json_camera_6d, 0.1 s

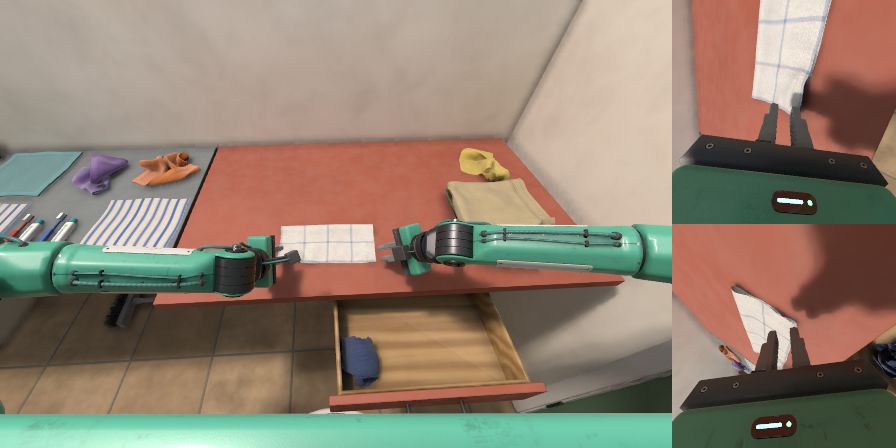R 126 76 705, -52 18 84, 25 97 -5, 17. L -149 77 698, 17 -5 98, 2 100 4, 17. Base. Head 0 48. Camera 1444, 0 -67 -75
{"right": {"position": [0.126, 0.076, 0.705], "rotation": [0.819, -0.186, 0.543, 0.251, 0.967, -0.048], "gripper": 0.017}, "left": {"position": [-0.149, 0.077, 0.698], "rotation": [0.985, -0.016, -0.172, 0.024, 0.999, 0.045], "gripper": 0.017}, "base": [0.000, 0.000, 0.000], "head": [-0.001, 0.839]}

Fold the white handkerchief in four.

{"right": {"position": [0.128, 0.074, 0.700], "rotation": [0.818, -0.200, 0.539, 0.274, 0.960, -0.060], "gripper": 0.017}, "left": {"position": [-0.150, 0.077, 0.692], "rotation": [0.984, -0.016, -0.177, 0.024, 0.999, 0.040], "gripper": 0.017}, "base": [0.000, 0.000, 0.000], "head": [-0.003, 0.839]}
